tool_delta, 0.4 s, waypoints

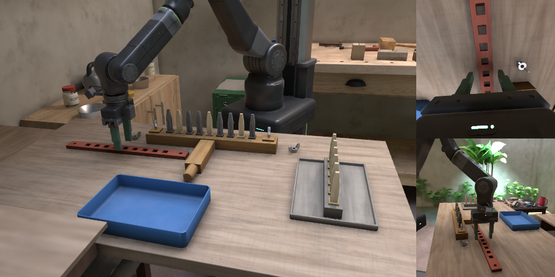R -271 436 956, 0 100 0, 26 0 97, 56. Base. Camera 469, -2 41 91, 100 4 0

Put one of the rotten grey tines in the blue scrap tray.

R471508410500500500478 B500500500
